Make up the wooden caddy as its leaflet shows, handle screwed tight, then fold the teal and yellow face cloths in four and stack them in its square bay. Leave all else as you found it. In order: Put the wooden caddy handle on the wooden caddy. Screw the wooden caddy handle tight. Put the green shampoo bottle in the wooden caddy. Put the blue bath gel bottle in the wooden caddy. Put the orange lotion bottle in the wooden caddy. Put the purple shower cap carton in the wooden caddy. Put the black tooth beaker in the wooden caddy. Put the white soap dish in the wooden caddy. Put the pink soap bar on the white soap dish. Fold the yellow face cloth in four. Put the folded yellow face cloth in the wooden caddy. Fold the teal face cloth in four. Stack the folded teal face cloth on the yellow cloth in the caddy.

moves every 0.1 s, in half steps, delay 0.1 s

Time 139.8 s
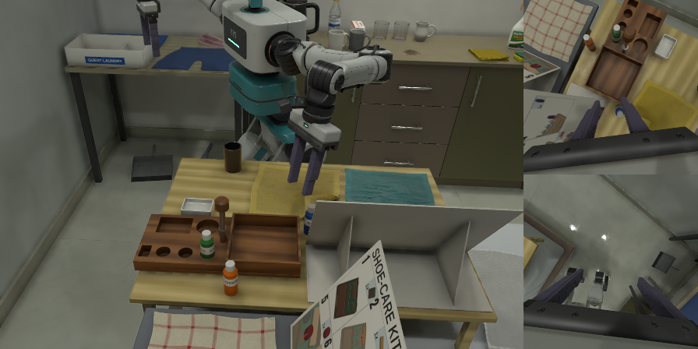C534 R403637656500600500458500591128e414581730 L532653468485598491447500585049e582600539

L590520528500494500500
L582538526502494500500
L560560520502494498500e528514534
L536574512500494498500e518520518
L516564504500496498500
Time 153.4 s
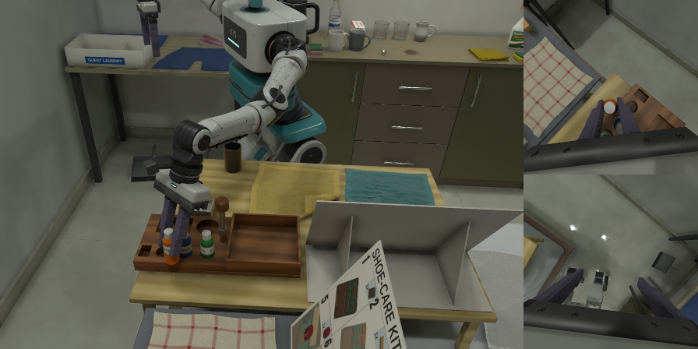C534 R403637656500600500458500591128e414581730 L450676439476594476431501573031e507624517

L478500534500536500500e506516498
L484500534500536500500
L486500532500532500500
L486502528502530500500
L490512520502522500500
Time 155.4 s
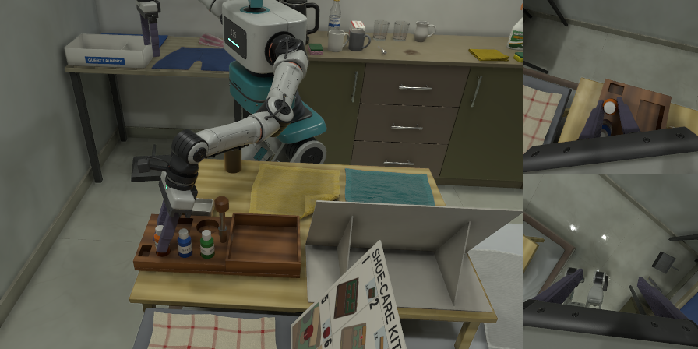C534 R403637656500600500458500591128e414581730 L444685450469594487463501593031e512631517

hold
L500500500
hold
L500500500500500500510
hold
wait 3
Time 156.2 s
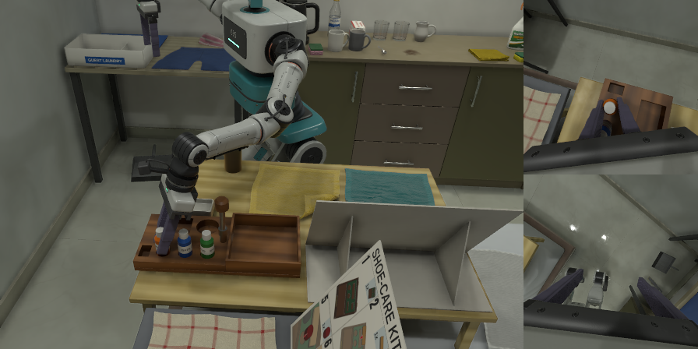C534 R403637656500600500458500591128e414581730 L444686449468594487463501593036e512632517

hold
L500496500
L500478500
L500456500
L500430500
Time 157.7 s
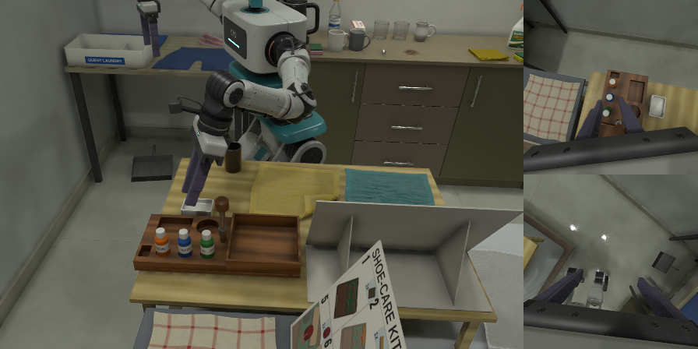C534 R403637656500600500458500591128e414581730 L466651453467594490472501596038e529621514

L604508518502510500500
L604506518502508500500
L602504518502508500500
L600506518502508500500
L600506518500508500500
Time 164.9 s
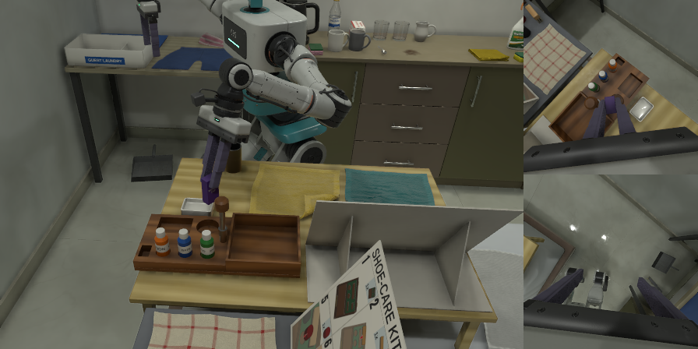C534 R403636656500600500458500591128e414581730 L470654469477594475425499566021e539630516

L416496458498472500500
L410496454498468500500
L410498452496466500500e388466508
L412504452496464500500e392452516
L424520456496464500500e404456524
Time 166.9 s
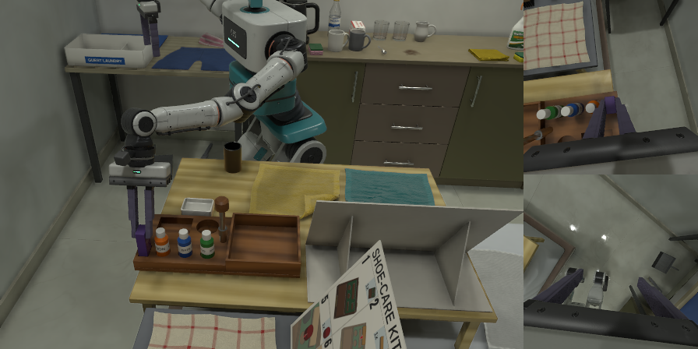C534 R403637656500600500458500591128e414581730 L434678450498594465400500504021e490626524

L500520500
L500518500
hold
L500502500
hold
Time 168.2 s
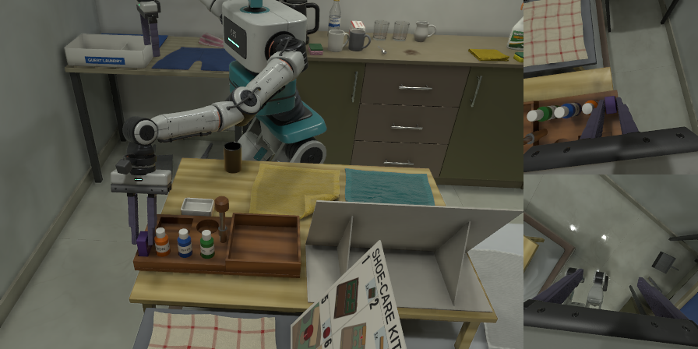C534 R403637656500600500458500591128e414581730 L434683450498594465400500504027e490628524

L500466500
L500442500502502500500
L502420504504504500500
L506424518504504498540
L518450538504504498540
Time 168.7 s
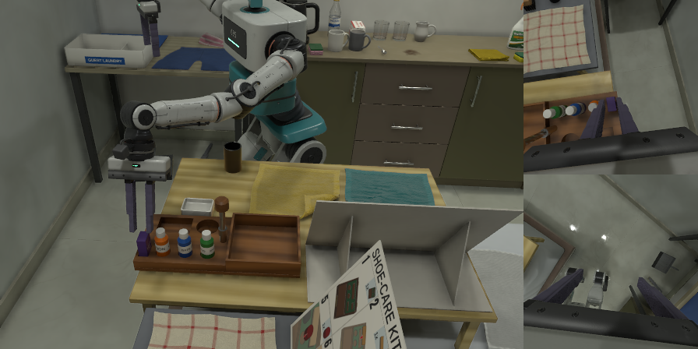C534 R403637656500600500458500591128e414581730 L434668450497594467400499506027e490620524

L526472552506506498540
L534486566508506498537
L540496584508508498500e578530474
L546500594510508498500e586518476
L548504598510508498500e582496478
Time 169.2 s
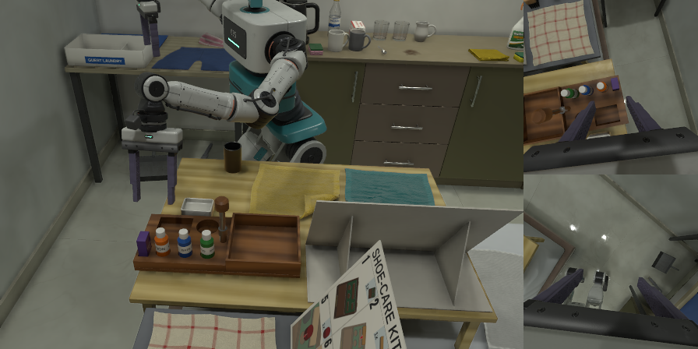C534 R403637656500600500458500591128e414581730 L443662469497596472401501513072e510628517

L546504598512508496500e576482484
L546504600512508496500e570480490
L548504600512510498500e564484494
L548504600512510498500
L546504600512508496500
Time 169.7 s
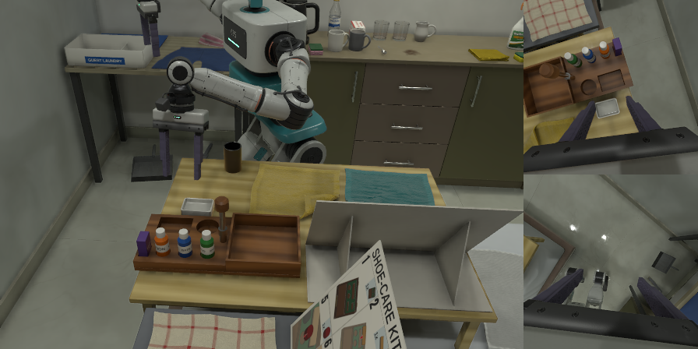C534 R403637656500600500458500591128e414581730 L456662495497598479402501521072e529624514

L546504600512508496500
L546502598512508498500
L548502598512508496500
L546502598512508496500
L546502598512508498500
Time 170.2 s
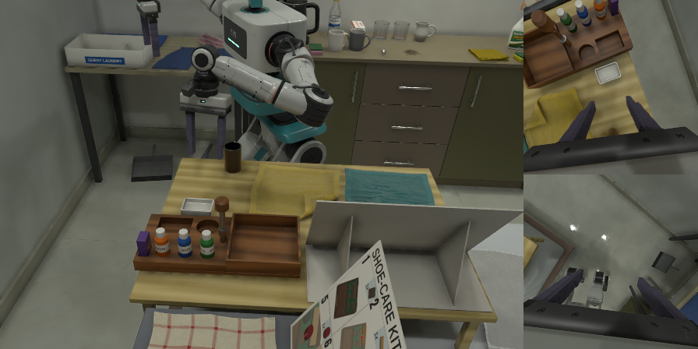C534 R403637656500600500458500591128e414581730 L468663523498599488404501529072e539622515

L546502600510508498500
L546502600510508496500
L542514592512508496500
L536536578512508498500
L526548556510508498500
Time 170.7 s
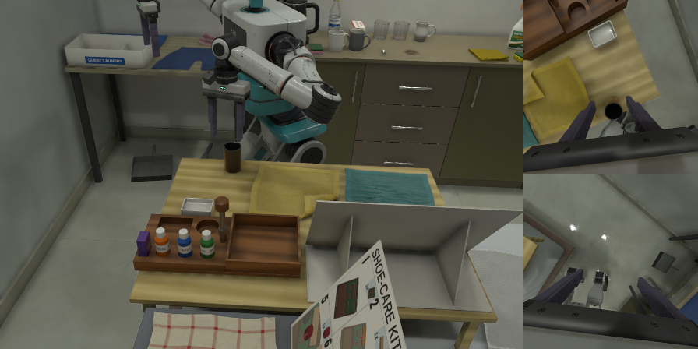C534 R403637656500600500458500591128e414581730 L480665548499600496407500537072e544621516

L512546530508506498500
L504532510
L502514502
hold
hold
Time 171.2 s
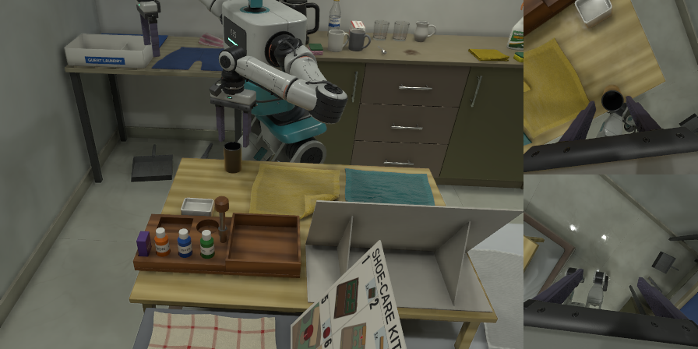C534 R403637656500600500458500591128e414581730 L483674554500600500408500540072e546621516

L496514502
L492530502502500498500
L494540502
L498544502500500500500
L500540502
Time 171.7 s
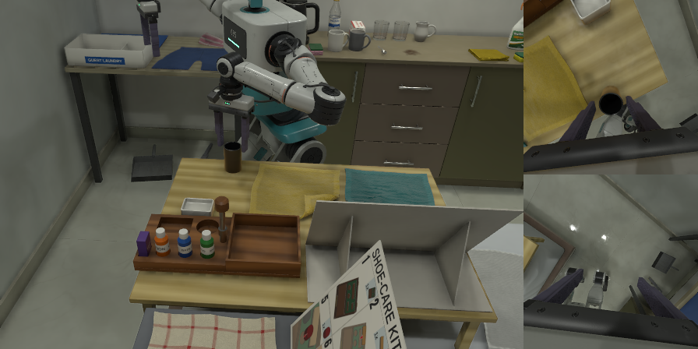C534 R403637656500600500458500591128e414581730 L482681554501600501408500540072e546623516

L500530500
L500516500
hold
hold
L500500500500500500479
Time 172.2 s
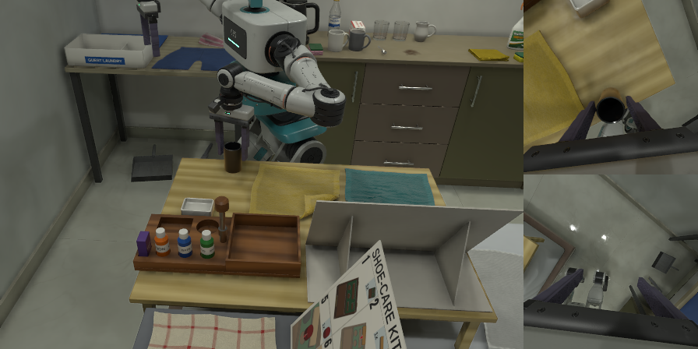C534 R403637656500600500458500591128e414581730 L482686554500600501408500540072e546624517

hold
hold
hold
L500496500
L500478496
L498460486500498500500
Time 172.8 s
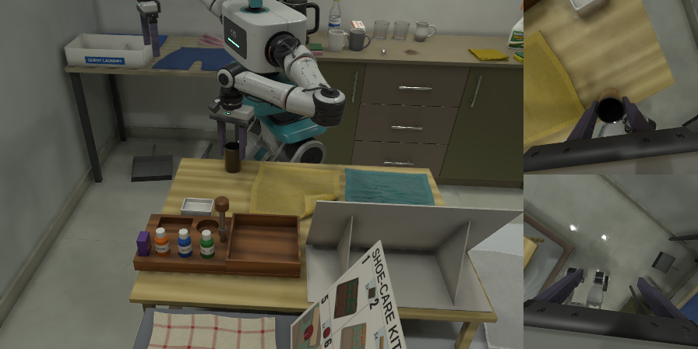C534 R403637656500600500458500591128e414581730 L482685554501600501408500540056e547624516

L492462454500494500500
L488470424500492500500
L486480406500492500500
L484488400498492500500
L484492398498490500500
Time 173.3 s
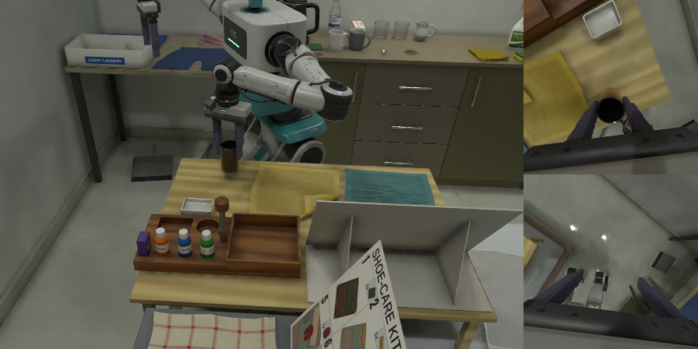C534 R403637656500600500458500591128e414581730 L479677537501600502406500534056e551620518

L484492398498490502500
L484494398498492502500
L484494398498492500500
L484492398498490500500
L482492398496490500500
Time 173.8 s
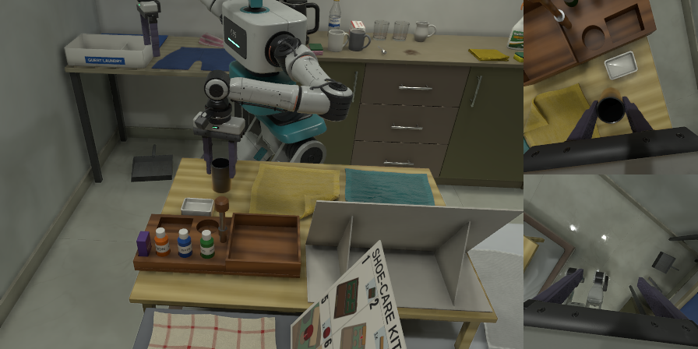C534 R403637656500600500458500591128e414581730 L476676511500600502404500527056e549621517

L482492398496490500500e456510490
L482492398498490500500
L484492402498492500500
L486496410496492500500
L488506436496494500500
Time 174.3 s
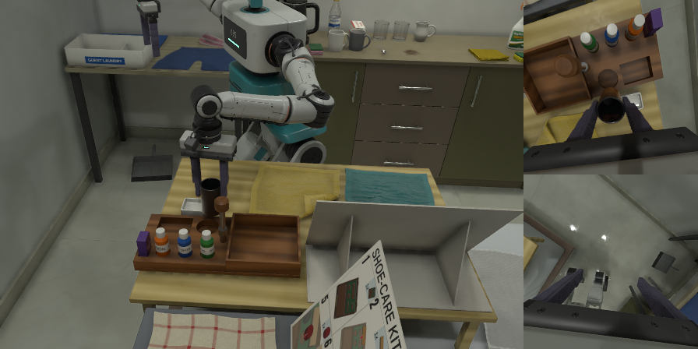C534 R403637656500600500458500591128e414581730 L471673480501600502401500517056e533625514

L492518466
L496514486
L498504496
hold
L500500500500498500500
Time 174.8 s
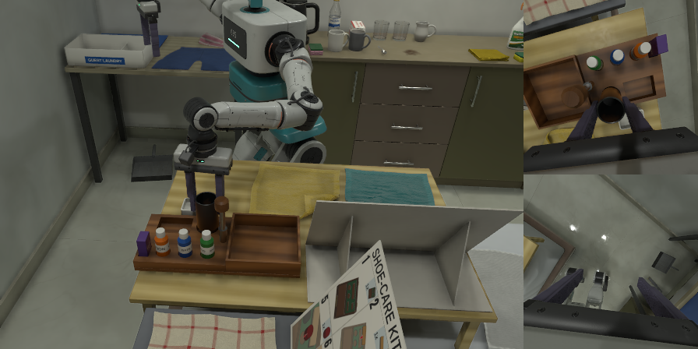C534 R403637656500600500458500591128e414581730 L470676473501600500401500515056e530625514

hold
hold
L498502500
L498506502
L498510502
L500512500
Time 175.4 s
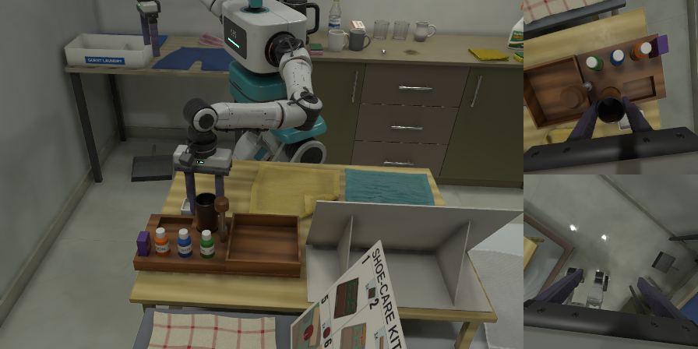C534 R403637656500600500458500591128e414581730 L470677473501600501401500514056e530626514

L500516500
L500518500
L500518500
L500518500
L500510500
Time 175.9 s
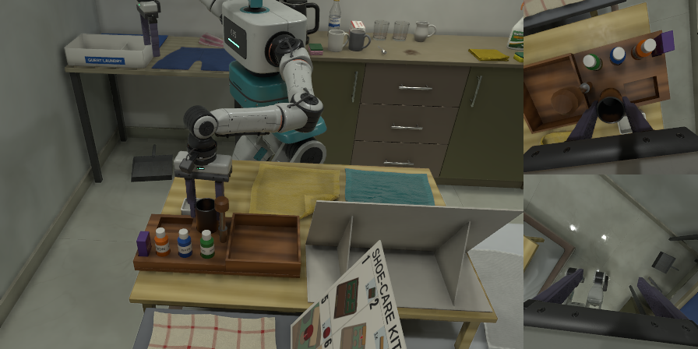C534 R403637656500600500458500591128e414581730 L470682473501600501401500514056e531627514

hold
hold
L500500500500500502510
hold
hold
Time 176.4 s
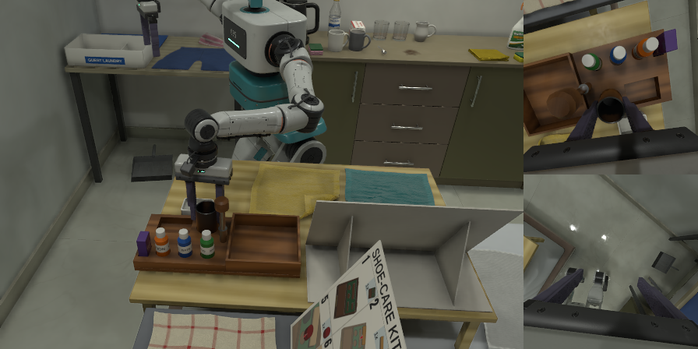C534 R403637656500600500458500591128e414581730 L470683473500600501401500514056e532627515

hold
hold
hold
L500488500
L500468500
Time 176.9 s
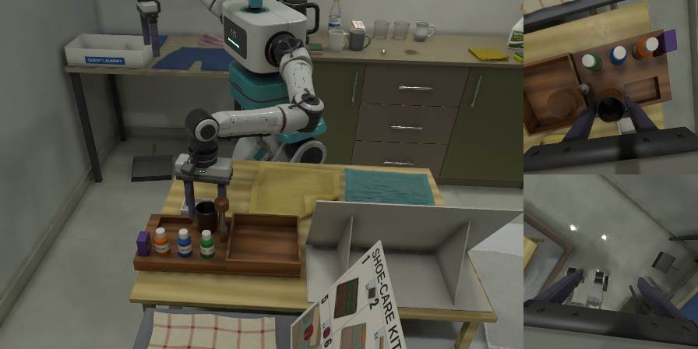C534 R403637656500600500458500591128e414581730 L470682473500600501401500514066e532627514

L500444500500506498500
L500420502500516500500
L498422508500524500504
L494446520500530500500
L488472530500534500500
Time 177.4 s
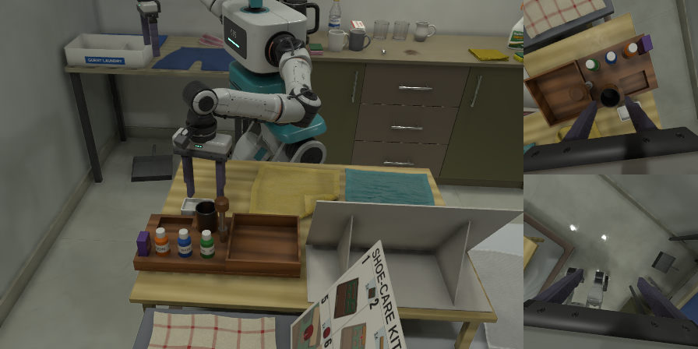C534 R403637656500600500458500591128e414581730 L469664476500600500405500531066e529623514

L486490536500534500500
L486498538500534500500
L486500538500536500500
L486500538502536500500
L486500538502536500500
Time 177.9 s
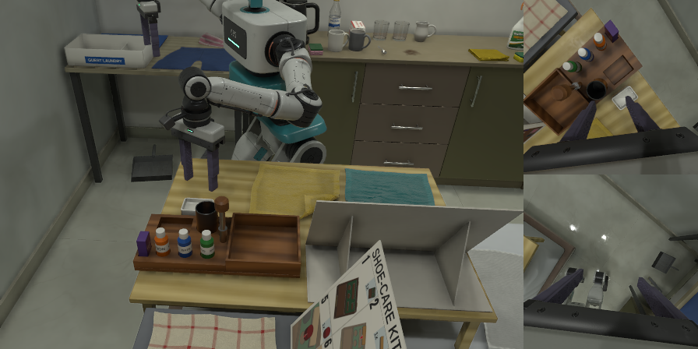C534 R403637656500600500458500591128e414581730 L466663485500600500419500559070e529623514

L484500538500534500500
L484500540500534500500
L486504536500536500500e504494500
L488512530500536500500e508492500
L492520520502534500500e506496500
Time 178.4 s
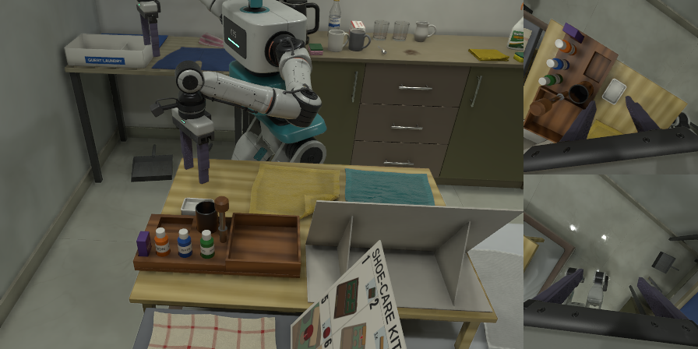C534 R403637656500600500458500591128e414581730 L461664496500600500447500585070e530622514

L496534510502534500500e508504500
L500542504500534500500e514512502
L500546500500534502500e514514502
L498546500500536502500e514510502
L500548500500536500500e510510502
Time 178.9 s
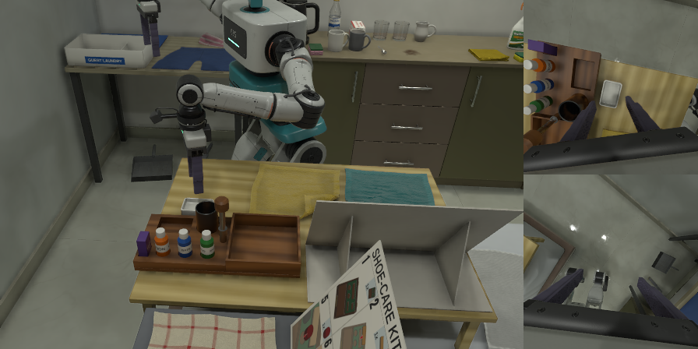C534 R403637656500600500458500591128e414581730 L461675497499600500478500598070e532625514

L500546500500534500500e510508502
L500544500500532500500e504504500
L500536500500528500500e502504500
L500524500500520502500e502504500
L500514500500510502500
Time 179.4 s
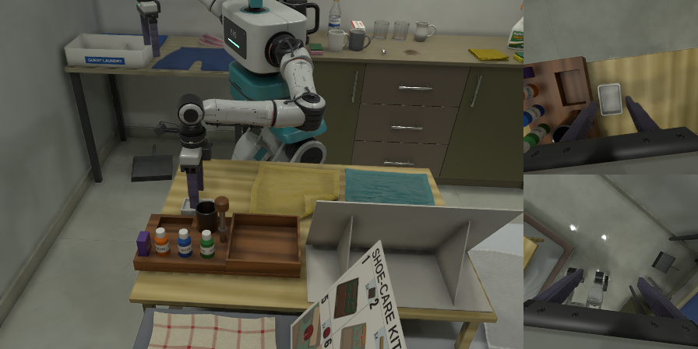C534 R403637656500600500458500591128e414581730 L461686497500600500507500600070e534626515

L500506500500504500500
hold
hold
L498510498498498500500
L498522498
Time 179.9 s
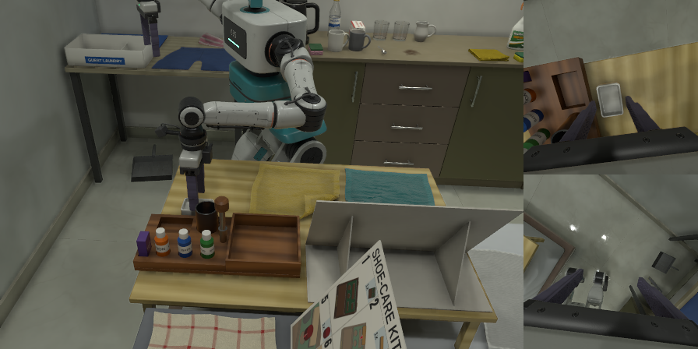C534 R403637656500600500458500591128e414581730 L460688497500600500508500600070e534627515

L498526500
L500524500
L500514500
L500504498
hold
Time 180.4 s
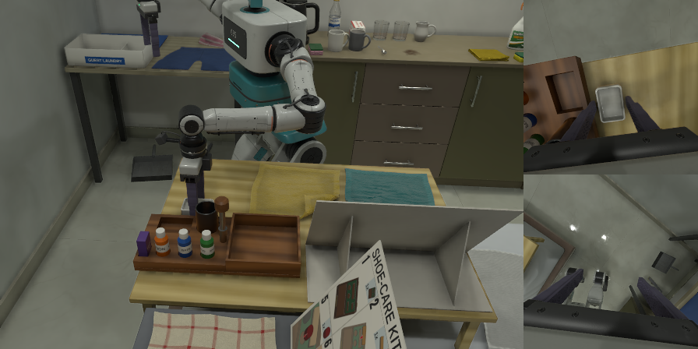C534 R403637656500600500458500591128e414581730 L460693497500600500508500600070e534628515

L500500500500500500483
hold
hold
hold
L500496500
L500476500
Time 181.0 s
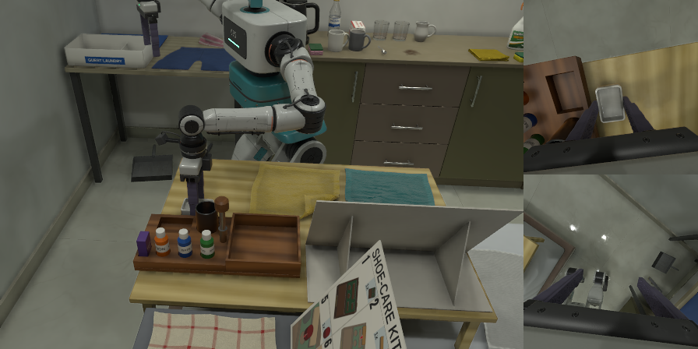C534 R403637656500600500458500591128e414581730 L460693497500600500508500600058e534628515

L496454498500498500500
L478438492
L454438484500498500500
L434460464
L430486442500498500500
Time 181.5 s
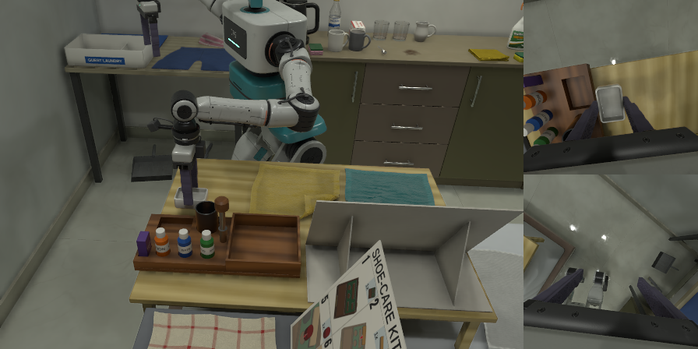C534 R403637656500600500458500591128e414581730 L455681495500600500506500600058e527627514

L462500422498496500500
L500502414
L516510432498498502500
L512520460
L506518482
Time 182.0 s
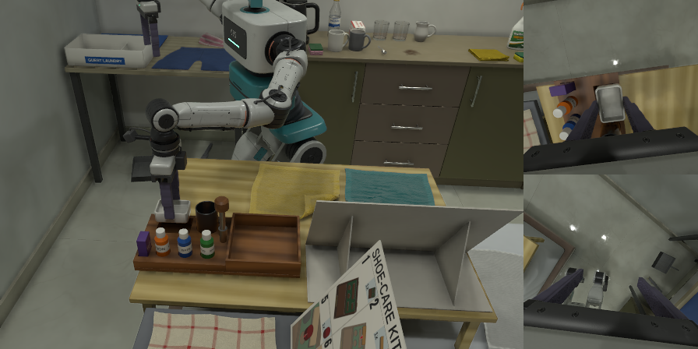C534 R403637656500600500458500591128e414581730 L448680476500600501504499600058e510625516

L502506494
hold
hold
L500504500
L500510502500500498500
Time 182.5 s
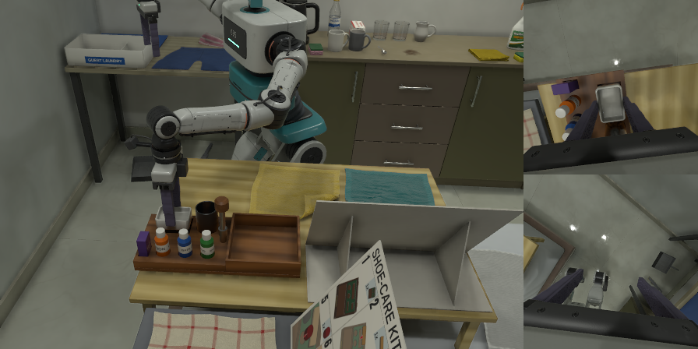C534 R403637656500600500458500591128e414581730 L448682474500600500504500600058e510626516

L500512502
L498512500
L500516500
L500520500
L500520500
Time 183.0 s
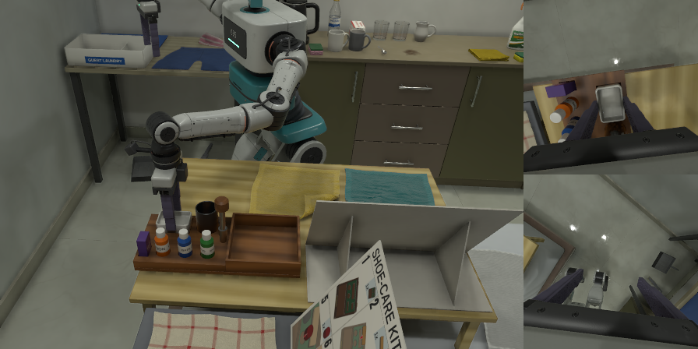C534 R403637656500600500458500591128e414581730 L448687474501600500504500600058e510627516

L500516500
L500508500
hold
hold
L500500500500500500510
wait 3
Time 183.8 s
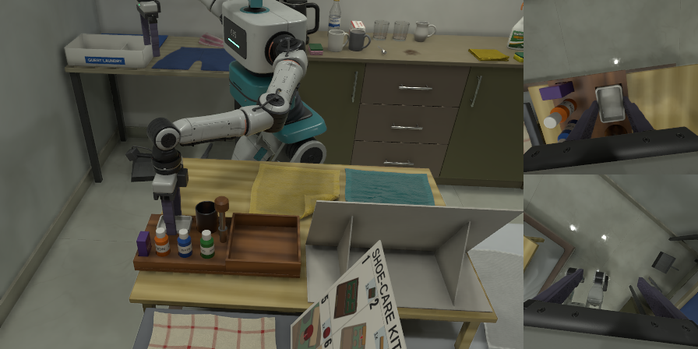C534 R403637656500600500458500591128e414581730 L448690474501600500504500600058e510628517

hold
hold
L500496500
L500478500
L500456500500502500500
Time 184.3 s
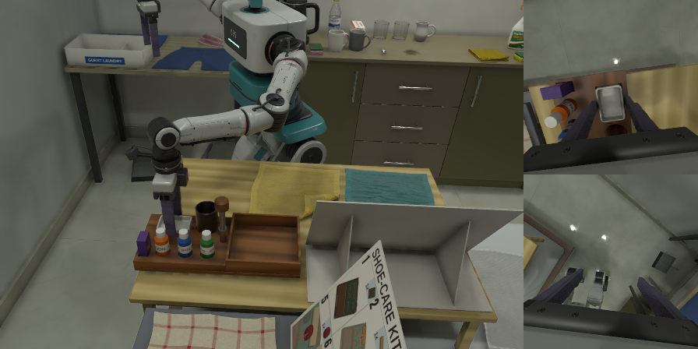C534 R403637656500600500458500591128e414581730 L448687474501600500504500600068e510628516

L504430502500504500500
L514416502500504500488
L544432506500506500500
L576458512500506500500
L594482516500506500500
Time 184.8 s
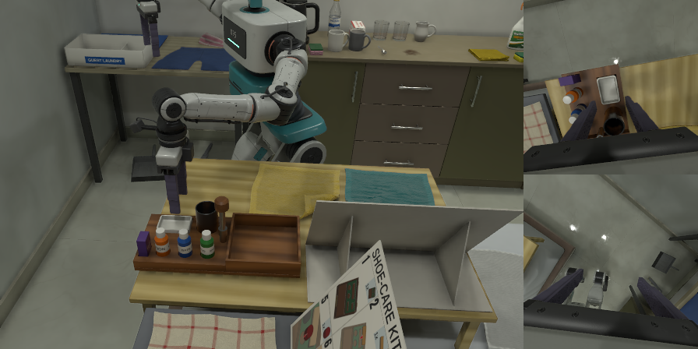C534 R403637656500600500458500591128e414581730 L458670476500600499509501600058e520622514

L600498516502508500500
L602504518502508500500
L602504518502506500500
L604504516502506498500
L604506516502506498500
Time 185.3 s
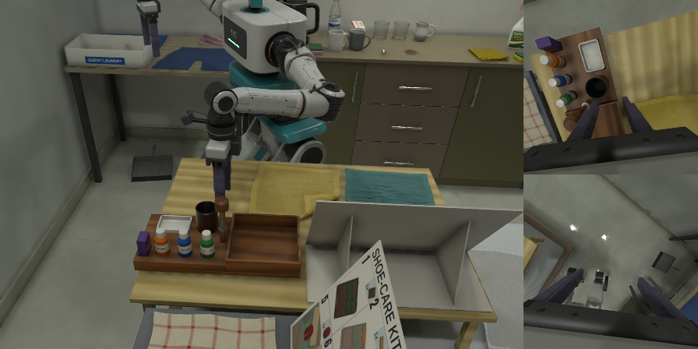C534 R403637656500600500458500591128e414581730 L486670480500600499515501599056e550618517

L602506516502508500500
L602504514502508500500
L602502510502506500500e580470548
L602502508502506500500
L602504506502506500500
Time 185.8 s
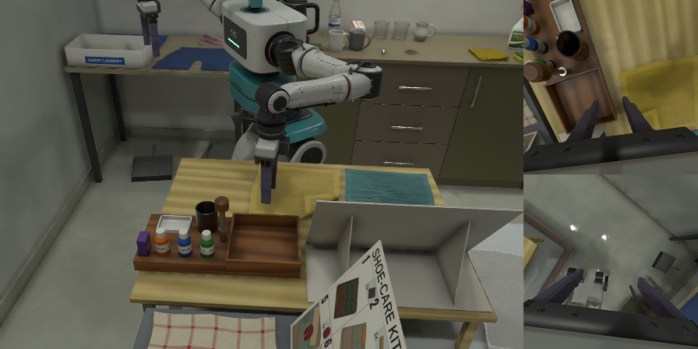C534 R403637656500600500458500591128e414581730 L515671484499600499522501598056e574609530

L604504504502506498500
L602504502500508498500
L602504500500508500500e546488552
L602502498500506500500e538496546
L604502496500506498500e532494544
